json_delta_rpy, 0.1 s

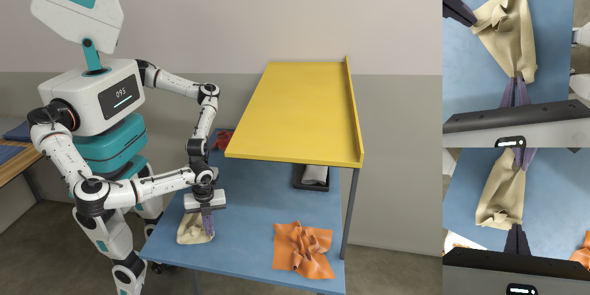R 495 -134 36, -3 7 -100, 88 47 0, 2. L 409 11 15, 0 0 -100, -100 -10 0, 8. Base. Camera 887 -815 841, -36 77 -52, 92 37 -9

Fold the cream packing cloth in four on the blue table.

{"right": {"position": {"x": -0.2, "y": 0.1, "z": 1.3}, "rotation": {"roll": 0.0, "pitch": -0.2, "yaw": -0.2}, "grip": 0.00}, "left": {"position": {"x": 0.0, "y": 0.4, "z": 2.4}, "rotation": {"roll": 0.0, "pitch": 0.0, "yaw": 0.5}, "grip": 0.04}}
